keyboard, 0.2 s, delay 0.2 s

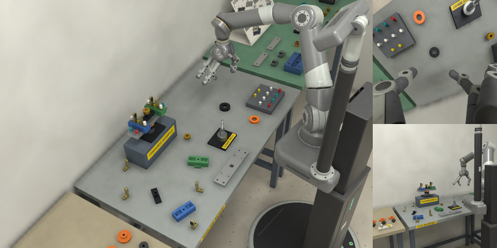R 103 1267 1672, 1 100 0, -89 0 -46, 78, tips 0 -56 176, 30 122 159, 0 46 178, -30 122 159. Base. Camera 1494, -4 69 72, 100 6 0

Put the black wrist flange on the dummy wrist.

> a1 f27 x14 thumb 0 8 0 index 0 -1 1 middle 0 -1 0 ring 0 -1 1
